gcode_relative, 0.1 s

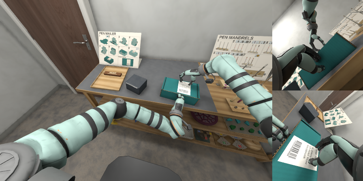R 644 -171 942, 8 -2 -100, 47 88 2, 40, tips 13 13 105, 18 65 105, 3 65 105. L 538 -140 885, 82 -9 -57, -57 6 -82, 21, tips 12 -22 105, 18 -56 105, 3 -56 105. Base. Camera 150 19 1353, 64 19 -74, 24 -97 -4

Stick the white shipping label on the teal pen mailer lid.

T1 G91 G1 X0.0 Y0.0 Z0.0 A0.0 B0.0 C0.0 S40.1
T2 G91 G1 X0.8 Y0.0 Z-0.1 A0.0 B0.0 C0.0 S21.5
